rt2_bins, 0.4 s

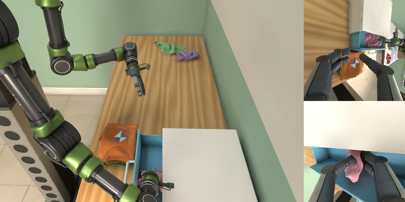R 493 -260 884, 11 51 -85, 0 -86 -51, 0, tips 0 -4 141, 12 8 145, -12 7 145. L 415 141 1017, 30 -61 -74, -7 -78 62, 22, tips 0 20 145, 12 -19 147, -12 -18 147. Base. Camera 508 -736 1765, -3 74 -67, 100 3 -1

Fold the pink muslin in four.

0 125 143 147 96 144 123 255 128 128 128 128 128 128 128 128 128 127 122 130 160 116 134 114 128 141 128 128 116 128 128 116 128 128 128 128
